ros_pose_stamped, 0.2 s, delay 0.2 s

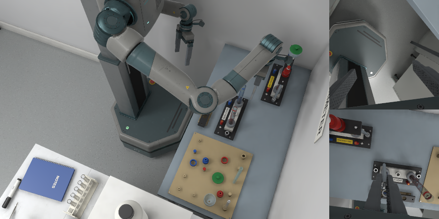R 629 -12 1036, 0 0 -100, 1 -100 0, 10. L 200 117 837, 3 -39 -92, 71 -64 29, 128. Base. Camera 635 -850 2309, -24 38 -89, 91 41 -6
right_pose: {position: {x: 0.6285, y: -0.0122, z: 1.0356}, orientation: {x: 1.000, y: 0.003, z: 0.002, w: 0.002}}
right_gripper: {position: 0.0105}
left_pose: {position: {x: 0.1998, y: 0.1173, z: 0.8369}, orientation: {x: 0.904, y: 0.378, z: -0.062, w: 0.188}}
left_gripper: {position: 0.1280}
base: {forward: 0.0000, left: 0.0000, turn_left: 0.000}

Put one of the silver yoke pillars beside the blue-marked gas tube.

right_pose: {position: {x: 0.5767, y: 0.0215, z: 0.9765}, orientation: {x: 1.000, y: 0.003, z: 0.000, w: 0.000}}
right_gripper: {position: 0.0000}
left_pose: {position: {x: 0.1996, y: 0.1173, z: 0.8369}, orientation: {x: 0.904, y: 0.378, z: -0.062, w: 0.188}}
base: {forward: 0.0000, left: -0.0001, turn_left: 0.000}
